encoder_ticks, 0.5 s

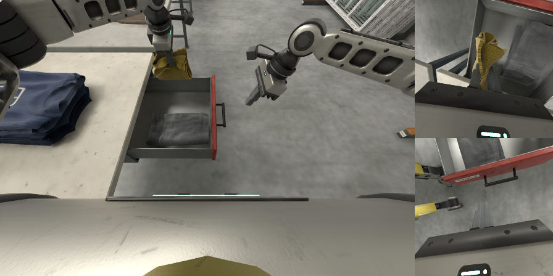R joints 74 50 -81 104 91 -73 -37, 437 -144 871, 1 34 -94, 100 -1 0, 0. L joints 90 21 -94 63 82 -76 -46, 614 136 905, 25 0 -97, -97 -2 -25, 13. Torso joints 376. Base. Head 0 62. Camera 104 0 1230, 47 0 -88, 0 -100 0
2891,2613,1123,3235,3084,1218,1622,0,3069,2290,977,2764,2981,1189,1526,13,376,0,0,2048,2047,2754

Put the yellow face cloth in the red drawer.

2891,2613,1123,3235,3084,1218,1622,0,3026,2231,980,2641,2972,1231,1458,7,376,0,0,2048,2047,2754
